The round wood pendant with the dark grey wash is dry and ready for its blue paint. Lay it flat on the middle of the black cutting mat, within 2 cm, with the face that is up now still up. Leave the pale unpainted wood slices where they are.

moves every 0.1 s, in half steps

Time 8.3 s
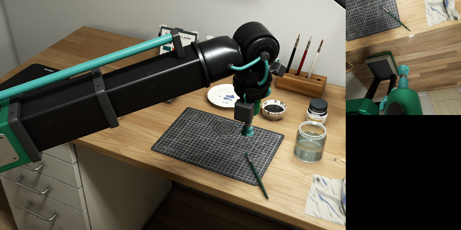C536 R537641427500600500588500452040e514599421

hold
R494502511
R486506530498500500500
R475510551
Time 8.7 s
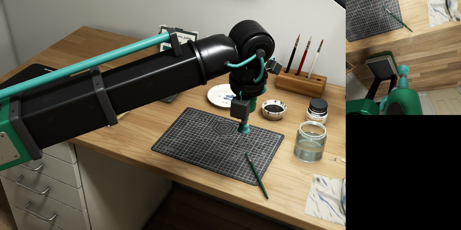C536 R535642431500600499588499452040e512599424

R467514568498500498500
R461516581498500498500
R455518591
R452520599498500500500
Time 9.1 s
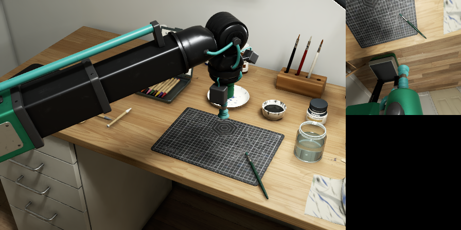C536 R526646449501600498588498452040e504602439

R453518597498500498500
R453518597498500498500
R453520597
R453520597498500500500
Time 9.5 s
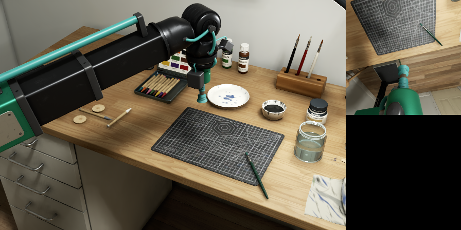C536 R517650468503600496588496452040e494606458

R453520597
R454518599498500500500
R457518597
R454520599498500498500
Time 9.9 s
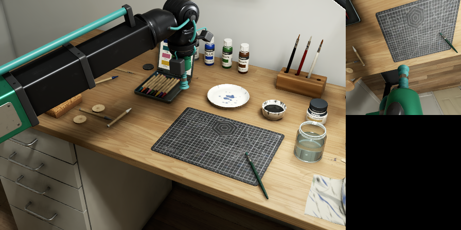C536 R506654492503600494588495452040e486610478

R455520597
R454520599
R457520597498500500500
R455520597
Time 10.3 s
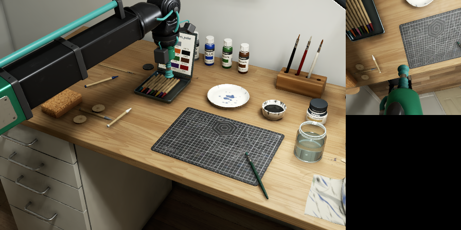C536 R496659514504600493588493452040e477613497

R450520598498500498500
R451520596
R449518596498500500500
R451518594
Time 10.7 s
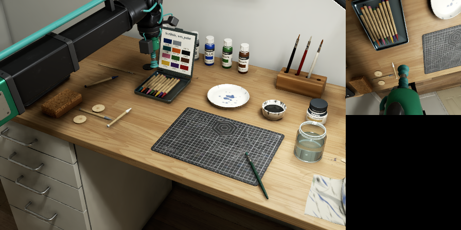C536 R485663535505599491587491452040e468617517

R451520594
R453522597498500498500
R454522601
R463520598
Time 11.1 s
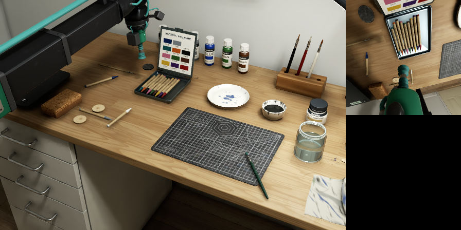C536 R475668556507599490587489452040e459621537

R470522601498500500500
R482526605
R494528604498500500500
R508526590498500498500
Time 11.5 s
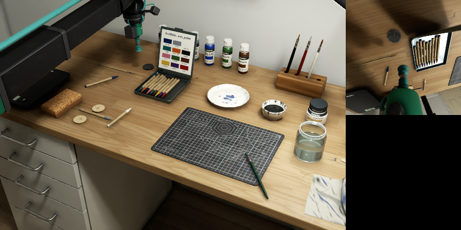C536 R472673579507599488587488453040e456626560

R516526575
R519526551
R518526531498500500500
R512518516
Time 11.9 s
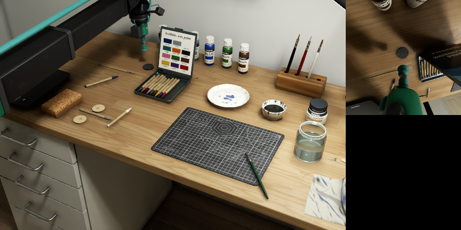C536 R475679589508599487587487453040e460631572

hold
hold
hold
hold
R500514498500500500460
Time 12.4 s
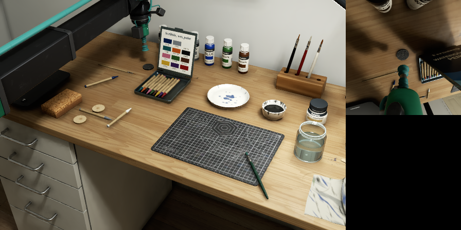C536 R476679589508599487587487453040e460632573

R502530498
R504542499
R504546497
R503544496
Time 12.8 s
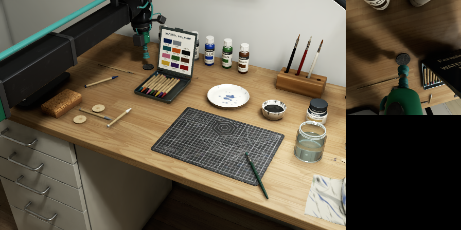C536 R476687588508599487587487453000e461639573

R503538496
R503530496
R503524496
R503516496
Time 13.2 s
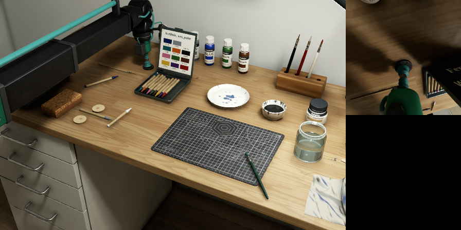C536 R477694588508599487587487453000e461645572

R500510498
R500510498
hold
hold
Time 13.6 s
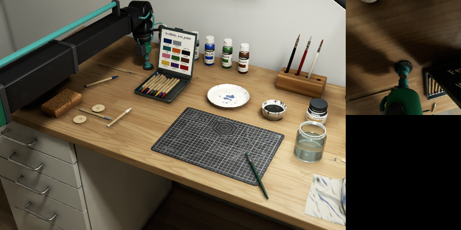C536 R477695588508599487587487453000e461646572

R500498500
R498486500
R493468493
R488454486
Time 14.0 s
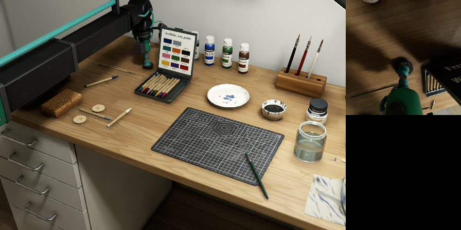C536 R476692587508599487587487453000e461643571

R487462480
R487476478
R492488485
hold
